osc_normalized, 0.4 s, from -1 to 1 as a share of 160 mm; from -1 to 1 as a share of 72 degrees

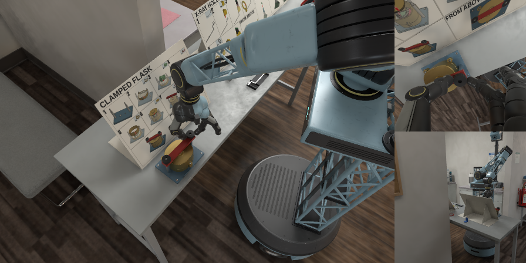R 521 248 117, -1 4 -100, -72 -69 -2, 29, tips 0 -28 176, 30 95 176, 0 24 178, -30 95 176. Base. Camera 303 749 924, 20 -53 -83, -93 -36 0

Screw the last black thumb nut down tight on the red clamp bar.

[0.002, -0.003, -0.001, -0.004, -0.009, 0.104, 0.50, 0.000, -0.001, 0.000, 0.000, 0.144, -0.089, 0.000, 0.014, 0.000, 0.000, 0.155, -0.093, 0.000, 0.000, 0.000]
